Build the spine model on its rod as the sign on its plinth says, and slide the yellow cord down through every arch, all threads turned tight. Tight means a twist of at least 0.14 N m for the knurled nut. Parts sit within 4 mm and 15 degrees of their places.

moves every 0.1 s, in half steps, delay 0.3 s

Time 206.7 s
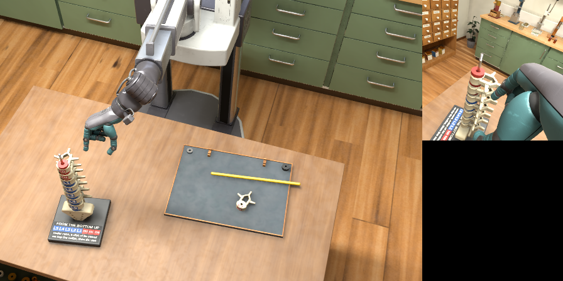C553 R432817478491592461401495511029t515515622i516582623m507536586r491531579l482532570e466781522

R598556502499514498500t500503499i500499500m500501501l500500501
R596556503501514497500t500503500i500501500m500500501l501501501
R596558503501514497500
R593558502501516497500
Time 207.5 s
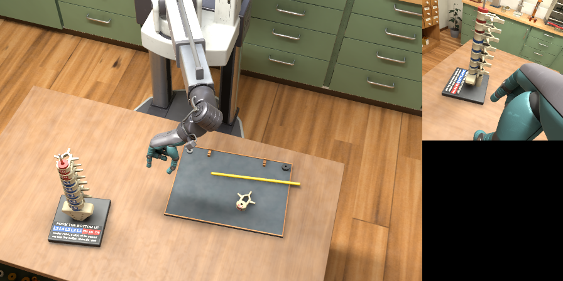C553 R474840479485592463405497530027t515515622i515579623m507536587r491532578l482532570e504800516

R593562502501514497500
R592562503501514497500
R593562505500512496500
R590562504500512496500
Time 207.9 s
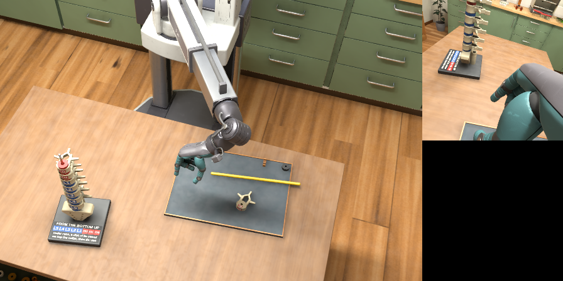C553 R494853479482592464409498542027t515515622i515579623m507536587r491532578l482532570e522811512

R590564504501510497500
R590566504501510497500
R585568505501508497500
R574560504
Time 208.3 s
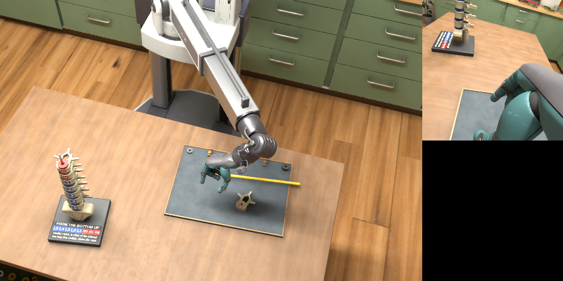C553 R514866480480592466413499550027t515516622i515579623m507536587r491532578l482532570e539822509

R559552503
R540540502
R524528502
R512514500
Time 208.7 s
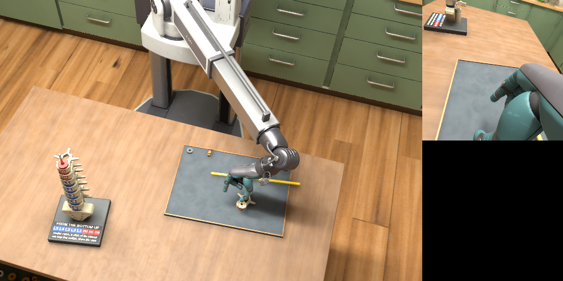C553 R532880481478592467417500555027t515515622i515579623m507536587r491532578l482532570e556833507

R503504501
hold
hold
R496510498
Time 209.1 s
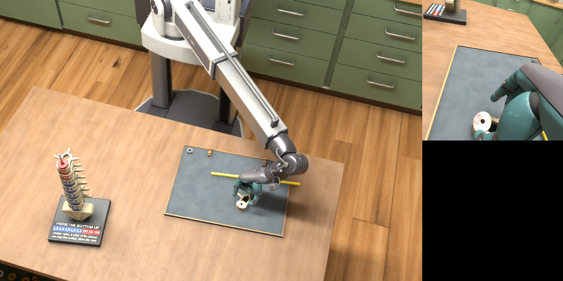C553 R538886481478592467416500555027t515515622i515579623m507536587r491532578l482532570e561839507

R497520495
R497530495t500505499i500496500m500500497r500499497l501500499
R496532498t500500499i500501500m500500499r500500499l500500501
R496526498t500499500l500500501
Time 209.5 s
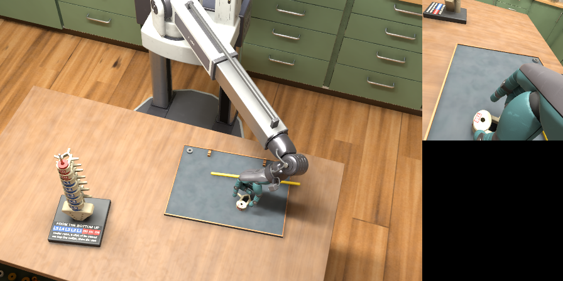C553 R538887481479592467416500555027t515515622i515579623m507536587r491532578l482532570e561839507

R497516499t500503500i500497500m499500500r500500499l501500500
Rt501506500i501493500m500498496r500499496l502499496
Rt501507499
Rt500498500i500501500m500501502r500500501l500501502
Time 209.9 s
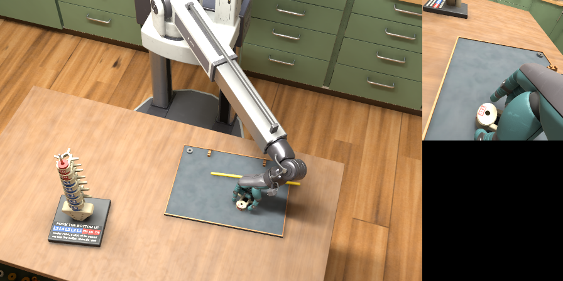C553 R538893481479592467416500555026t515516622i515579623m507536586r491532578l481532570e561845506

Ri499504500m500501503l500501502
hold
Rt500501500i500495500m500501501l500501502
Rt500505500i500491500
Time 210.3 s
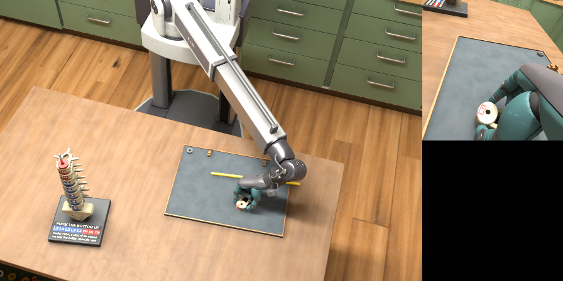C553 R538894481479592467416500555019t515521622i516574623m506535584r491531577l482532568e561846506

Ri500500499
Rt500505500i499500500
Rt500501500i500495500
Rt500505499i501487499m500499498r500499498l501499499
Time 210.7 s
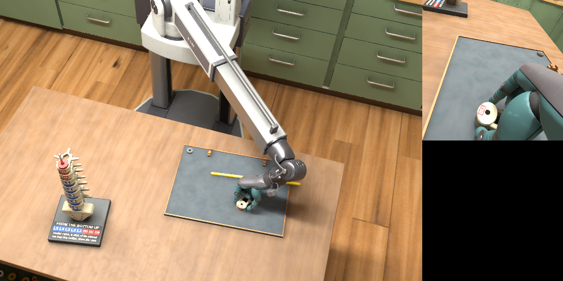C553 R538894481479592467416500555018t515521622i515571623m506536586r491532579l482533570e561846506

Rt501510498i502483498m500498496r500499496l501499496
Ri501489498m500498496l502499496
R499498498t501512497m500498496r500499496l502499496
R497488499t501511498m500498496r500499496l502500496
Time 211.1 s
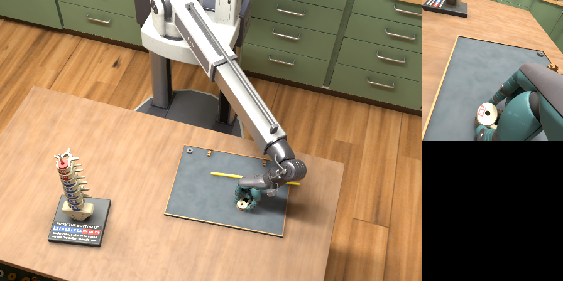C553 R538894481479592467416500555016t515521622i515568623m506536586r491531578l482532570e561846506

R495476498m500499496r500499496l501499496
R490456499m500499496r500499496l501499496
R482440496t501512497m500499496r500499496l500499496
R466422496t501513497m500499496r500499496
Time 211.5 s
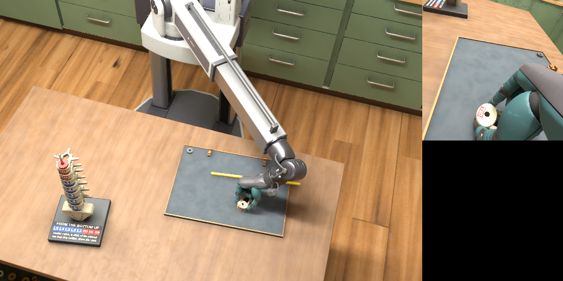C553 R538892481479592467416500555015t515521622i515567623m506534581r491530574l483531564e561845506

R451412495500498500500m500499496r500499496l500500498
R439408493500496500500t501512497m500499496r500499496l501501498
R431414491500494500500m500499496r500500496
R423420490500492500500
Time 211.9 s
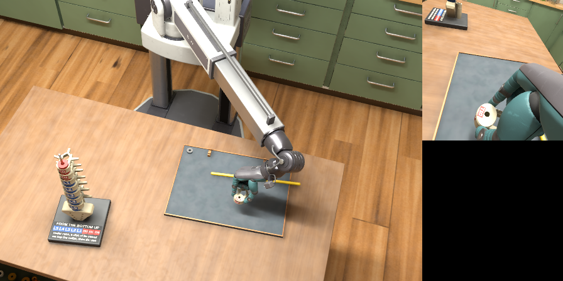C553 R533879480479592467416500555014t515521622i515567623m507533576r492529569l483530560e558835506

R422422491501492502500m500500497r500500497l500500499
R416426490501490502500
R416430490500490500500
R412432490500488500500r500500497
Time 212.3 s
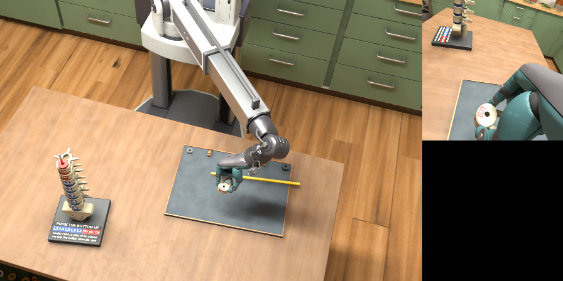C553 R519861479481592467414501550014t515521622i515567623m507532572r492529567l484531557e545818507

R409432489501488502500
R409434489501488502500
R409438489500486500500
R407440490500486500500
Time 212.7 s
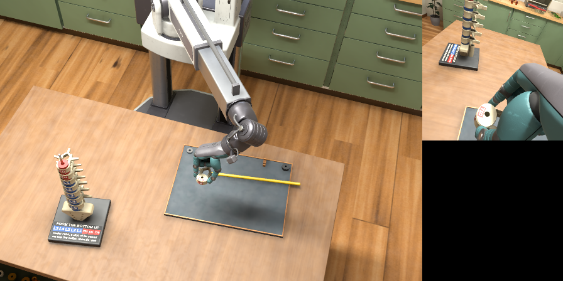C553 R501846477484593466410500543014t515521622i515567623m507532571r492528565l483531556e529805509

R406440491500486500500
R405442490501486502500
R405442490501486502500
R404444488500488500500
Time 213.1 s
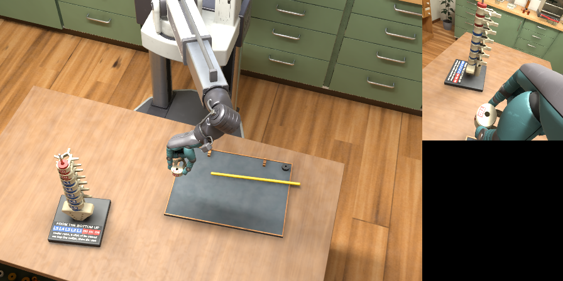C553 R482833475488593465406500534014t515521622i515567623m507532571r492528565l483531556e512794510

R405444490500488500500
R402446489500488500500
R402448489501488502500
R399450488501488502500
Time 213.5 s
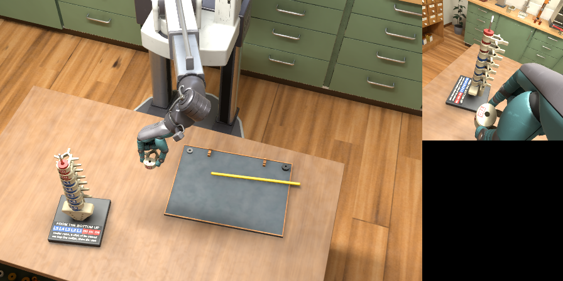C553 R463821473492593465403501524014t515521622i515567623m507532571r492528565l483531556e494783512

R399452488500490500500
R397454489498492501500
R396460490498492501500
R395464488500494500500
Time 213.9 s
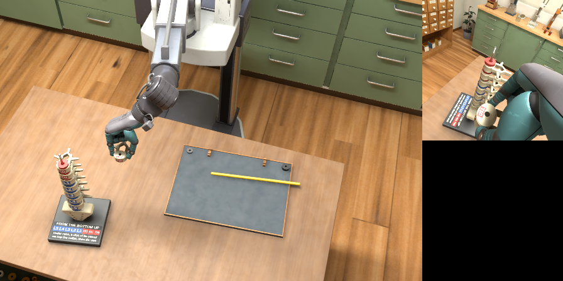C553 R443810471495594465401500515014t515521622i515567623m507532571r492528565l483531556e476774512

R395470488500496500500
R406482489
R422492491
R441498494
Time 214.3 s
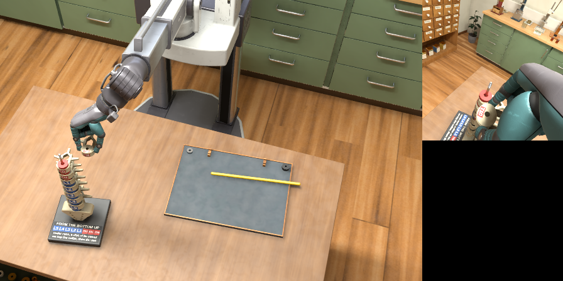C553 R421802469497594465401501510014t515521622i515567623m507532571r492528565l483531556e456766511

R459502496
R480502497
R493502499
hold
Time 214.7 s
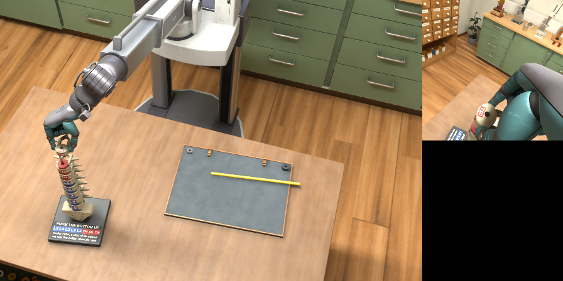C553 R406800468497593464400501510014t515521622i515567623m507532571r492528565l483531556e442763509

hold
R497504502501502502500
R495510503503506501500
R496512500
R497510499
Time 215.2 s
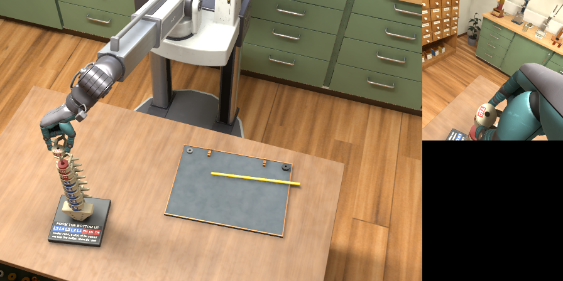C553 R405800468497593464400500510014t515521622i515567623m507532571r492528565l483531556e440764509

R497510499
R498510501t502512497r500501498
R497512499
R497516499
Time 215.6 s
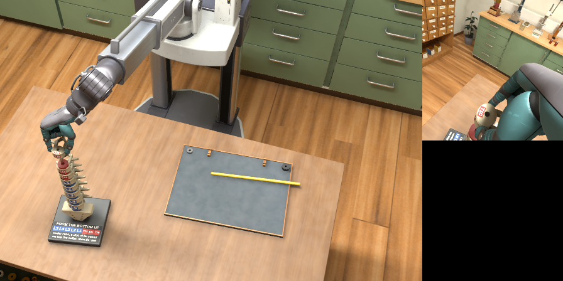C553 R404803468495594466401500512014t515521622i515567623m507532571r492528565l483531556e440766508

R497524499
R498530501
R498534501
R498534501
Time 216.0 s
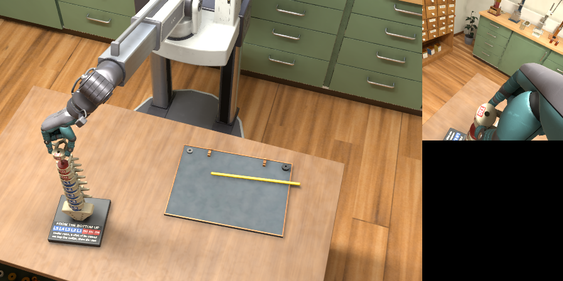C553 R404805468495594465401500512014t516521622i515567623m507532571r492529564l483531556e440768508

R497524499
R499514498
hold
R498502501
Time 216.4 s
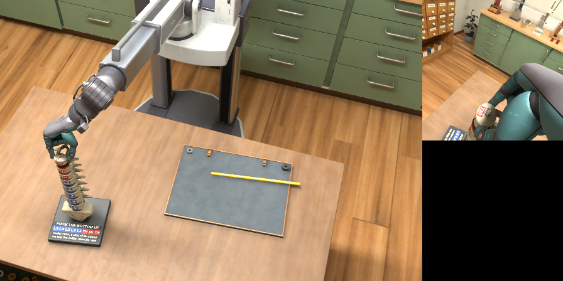C553 R404812468495594465401500512014t516521622i515567623m507532571r492529564l483531556e440774509

R498500501
hold
hold
Rt500512497
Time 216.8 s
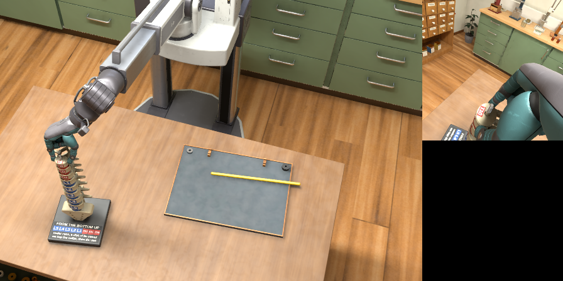C553 R404814468495594465401500512014t516521622i515567623m507532571r492529564l483531556e440776509

Rt500508499i501498500
Rt499496501i500513500m500501503r500500501l500500502
Rt499482502i499524499m500502511r500500503l501499504
Rt499471500i500529497m500503513r499501509l500500507
Rm500503511l500500510
Ri501515496m499503508l499502511
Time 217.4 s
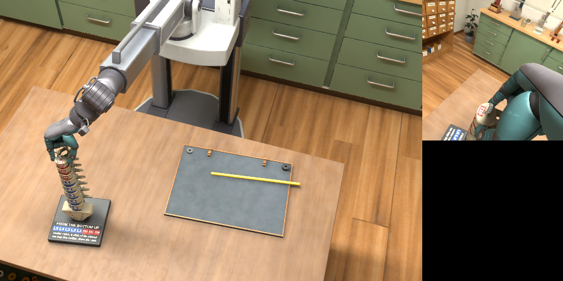C553 R404814468495594465401500512015t516521622i515570623m507532571r492529564l483531556e440776509

Rt500493499r500501503
Rr500501503l500502504
R498498501t500501500i500497501r500501503l500501503
R498488505t500506500i500493502
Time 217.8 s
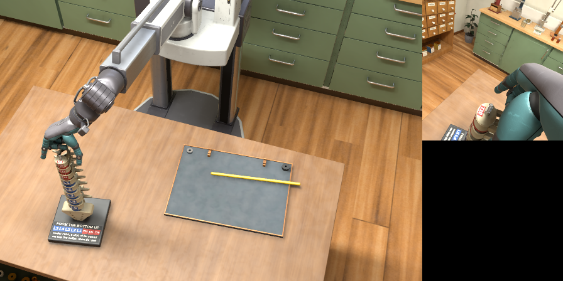C553 R404814468495594465401500512059t515493622i515598620m507536585r491530574l483530565e440776509

R500476516t500510500i500490503
R504474539t500511499i500490501
R513484559t500509498i500491496
R535512570t500510492i500491491
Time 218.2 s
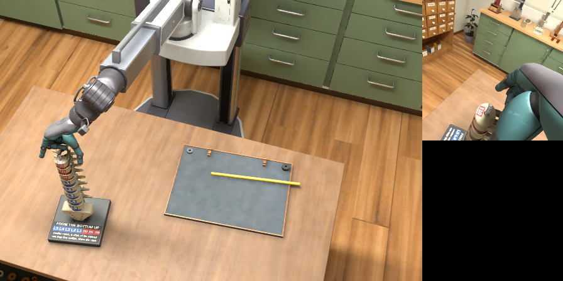C553 R404813468495594465401500512060t515493622i515599620m506537587r491531578l482532570e440775509

R557542569t500511487i500490486
R570560566t500510487i501490487
R574566562503502498500t501509490i502490491
R575566556t501509494i501491497
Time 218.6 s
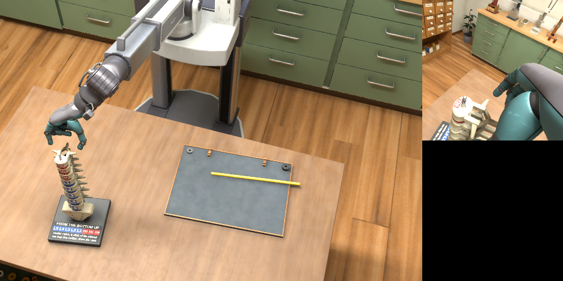C553 R408810479495594465401500512041t516505620i515587618m506537587r491531578l482532570e444773520

R575568552506504499500t500505497i500497499
R575568552506504499500t500504498i500496500
R575568552508504498500t500501500i500499500
R577568551508504498500t501503500i501495499m501499498r500500498l501500499
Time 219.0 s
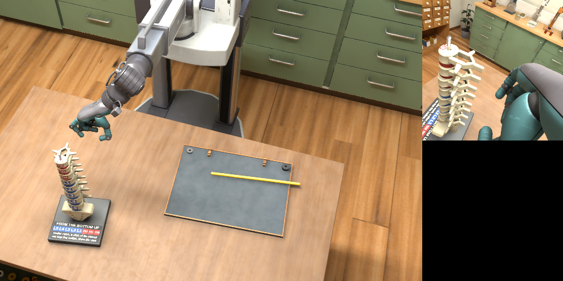C553 R424824492495594466401500513023t517518606i517575605m506537587r491531578l482532570e457785533

R576570549508506498500t500501500i500499500m501500500r499500500l501501501
R576570549507506496500i500499499r499500500
R576570549509506495500t500503499i500497499m500500499r500499499l501500500
R576570549510506497500t500500499i500500501m499500500r501500500l500500501
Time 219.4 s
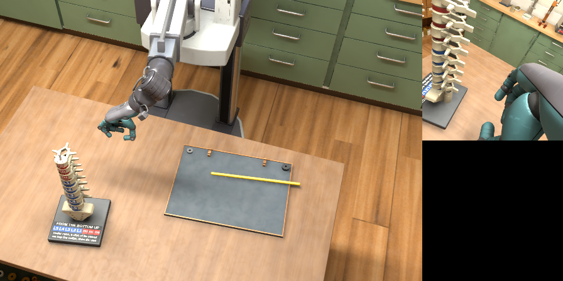C553 R440838504494595470401499516018t517522605i517572605m506536587r491531578l482532570e472797542

R575570547508506498500t501501499i500501500
R575570547507506496500
R573572548507504496500i500501500
R573572548508504498500
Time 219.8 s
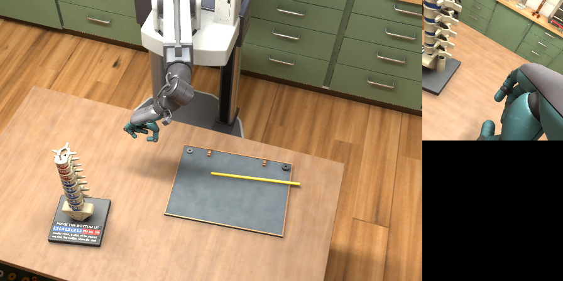C553 R457853514494597475402500521014t517524604i517569605m507536586r491531578l482532570e485809549

R573574548508504498500r499500500
R572574546507504496500
R570574546
R562566541502502496500
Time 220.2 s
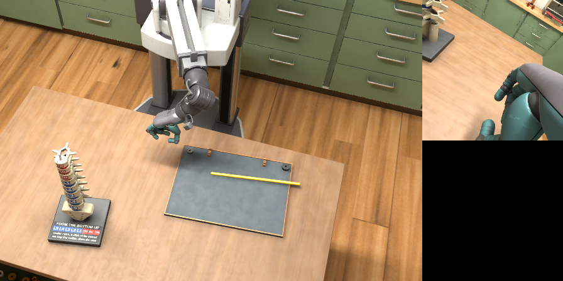C553 R473868525494598480403499524015t518524604i517571605m506536586r492531578l482532571e498821556

R548556532
R533542522
R521530516
R508516507502500499500
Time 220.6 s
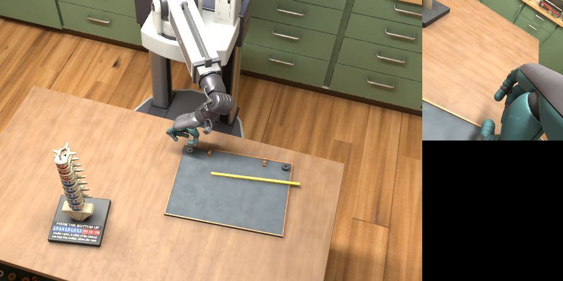C553 R488883534495598482404499527015t518524604i517571605m506536586r491531578l481532571e510832563

hold
R499500498
hold
R497502499t500501500i500498500
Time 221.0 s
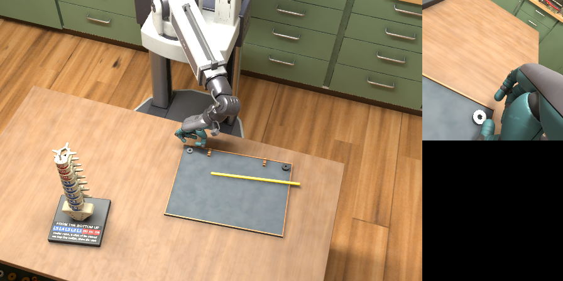C553 R493890538495598483404500527015t518524604i517571605m506536586r491531578l481532571e514838566

R495510496t500502500i500498499r500500499l501500499
R493522492t500504499i501495498m501499497r500499496l501500497
R494532490t499500500i500499500m500500501r500500499l501500500
R495536491t500502500i500498500m500500499r500500499l501500500
R494528494t500499501i499501501m500501502r500500501l501501502
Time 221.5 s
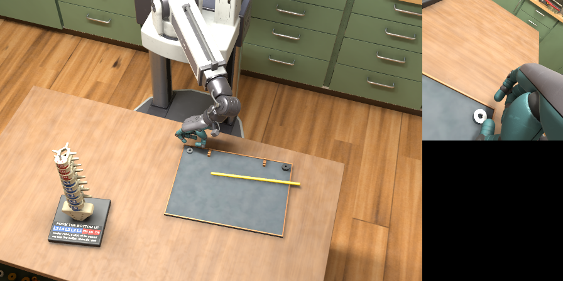C553 R493891538495598483404500527013t518525604i517570605m506536586r491531578l481532571e514838565

R496518498r500500501
R497508499
Rl500500501
hold
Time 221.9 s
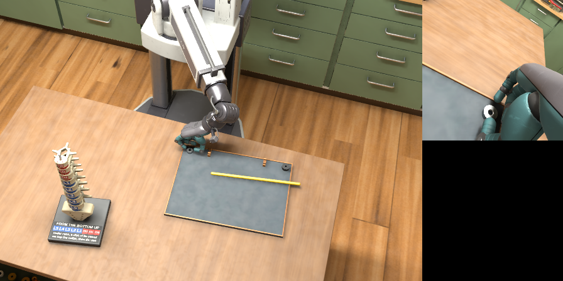C553 R493897537495598483404500527010t517527604i518568605m506536586r491531577l482532570e513844564

hold
Rt500504500i500497500
Rt500505500i501495500
hold
Rt500503500i501495499
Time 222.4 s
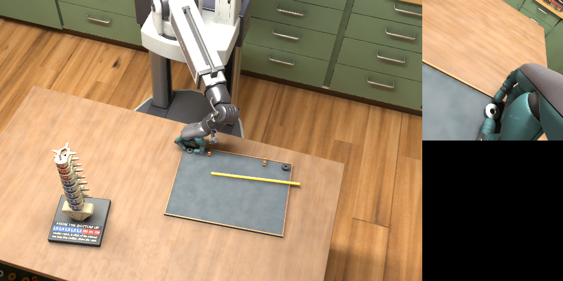C553 R493899537495598483404500527012t517526604i517569605m506536587r491531579l481532571e513844564

Ri500495499
Rt500502500i500495499
Rt500500499i500499500
Ri500498499m500500499r500500498l501500499
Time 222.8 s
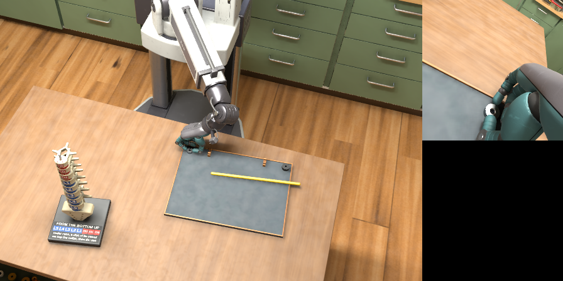C553 R493898537495598483404500527004t517531604i518563605m506536587r491531579l481532571e513844564

Rt501502498i501497498m500498496r500499496l502499496
hold
R497494499t500503499i501496499m500498496r500499496l502499496
R496482498t499502499i500497499m500498496r500499496l501499496
